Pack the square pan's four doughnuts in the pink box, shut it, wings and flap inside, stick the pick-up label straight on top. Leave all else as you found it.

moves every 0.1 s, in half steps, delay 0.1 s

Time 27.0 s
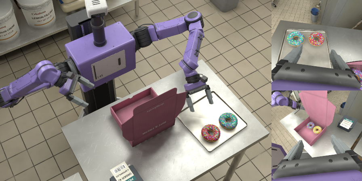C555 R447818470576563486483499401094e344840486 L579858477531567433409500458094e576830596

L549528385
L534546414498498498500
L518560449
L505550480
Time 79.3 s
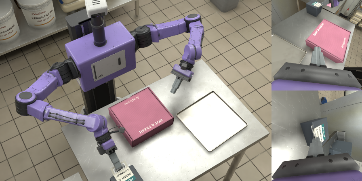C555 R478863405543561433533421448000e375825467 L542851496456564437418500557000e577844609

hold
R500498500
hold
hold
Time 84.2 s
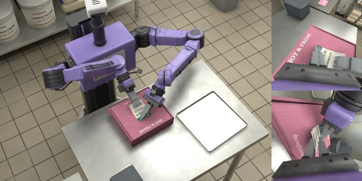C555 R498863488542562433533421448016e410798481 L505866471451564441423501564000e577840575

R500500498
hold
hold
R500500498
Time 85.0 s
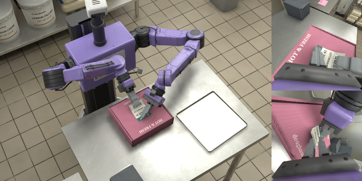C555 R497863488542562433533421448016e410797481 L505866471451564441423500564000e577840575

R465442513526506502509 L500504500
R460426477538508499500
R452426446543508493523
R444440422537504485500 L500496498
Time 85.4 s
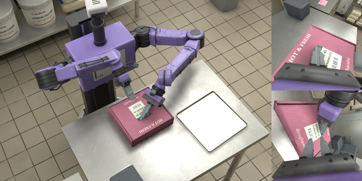C555 R492855491540570441532429437025e401799479 L506866472451564441423501564000e577840575

R438458409528502478515 L500486500
R435472403522502474500 L493482512
R433478403518502473515 L484488529500502500500
R431478403518500473500 L475496540
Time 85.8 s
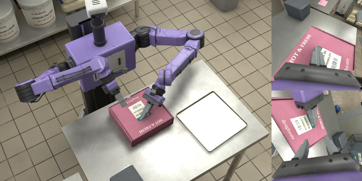C555 R481846475548575455523440424054e376813473 L505864472451564441423500564000e576839575

R433478403516500473515 L475500542
R438478411516500475500 L482506533
R448482422514502479510 L489518519
R464488447509502487500 L495522508
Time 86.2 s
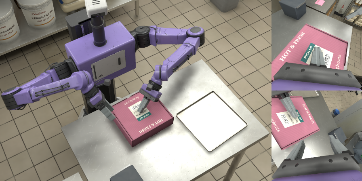C555 R469842458560571463513446417084e357830476 L501864479451564441424501565000e577839579

R482494473505500492500 L500516502
L502498500
L502488500
L495482508
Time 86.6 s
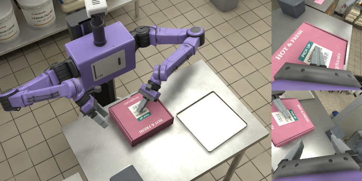C555 R464840452565568466510449415094e352835478 L500866480450564441424501565000e577839579

L484486525
L475496538
L475500542
L482508531
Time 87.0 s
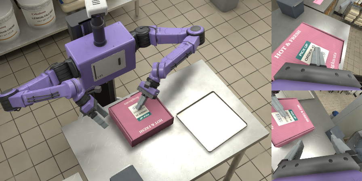C555 R465840451565568466510448415094e352835478 L498864483451564441424500565000e577838581

L491518517
L496522506
hold
hold
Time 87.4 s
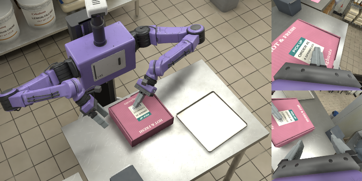C555 R465840451565568466510448415094e352835478 L496866487450564441424500565000e578839583

L500506500
hold
hold
L500496498
L500482498
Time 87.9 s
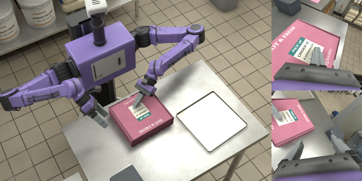C555 R465840452565568466510448415094e352835478 L496866487450564441424501565000e578839583

L512460501
L528442506
L553434514500498500500
L579436520500496500516
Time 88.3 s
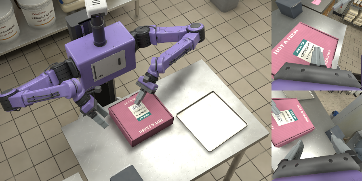C555 R464840451565568466510448415094e352835478 L499859488451564441424500565000e578837584

L598446525500494500500
L610456528500494500525
L614462530500494500500
L616466531502494500522
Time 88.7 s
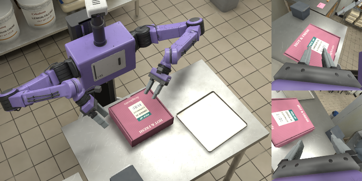C555 R465840451565568466510448415094e352835478 L519849493453564439421500562037e578839599

L616468529502492500500
L616468529500492500521
L608472526500492498500
L592476525500494498513
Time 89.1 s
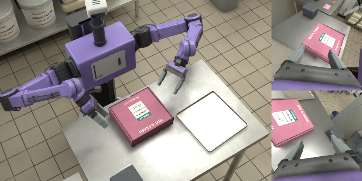C555 R465840451565568466510448415094e352835478 L537844498455564437419500558080e577841607

L563484517
L531492508
hold
hold
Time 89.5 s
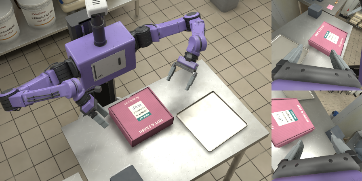C555 R465840452565568466510448415094e352835478 L547841501457564437418501557094e577842611

L500500498500498500500
hold
L500500500
hold
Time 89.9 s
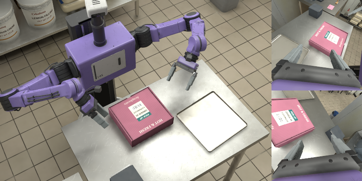C555 R465840451565568466510448415094e352835478 L547841500457564436417501556094e576842611

hold
hold
hold
hold
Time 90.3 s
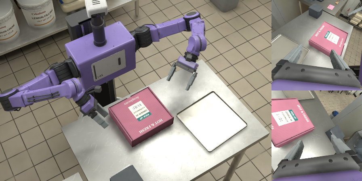C555 R465840451565568466510448415094e352835478 L547841501457564436417501556094e576842611

hold
hold
hold
hold
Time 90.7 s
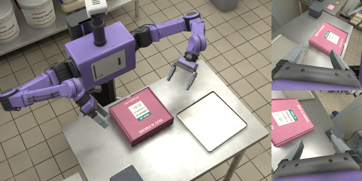C555 R465840451565568466510448415094e352835478 L547841501457564436417501556094e576842611

done
